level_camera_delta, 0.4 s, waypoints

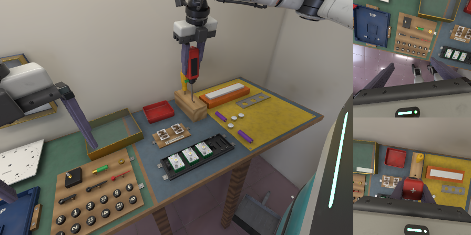R 33 238 587, -12 97 22, 90 1 45, 42. L -243 231 177, 0 100 0, 67 0 75, 128. Base. Camera 474, -5 62 78, 100 9 0

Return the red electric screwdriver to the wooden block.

R509508532501500500490 L500500500
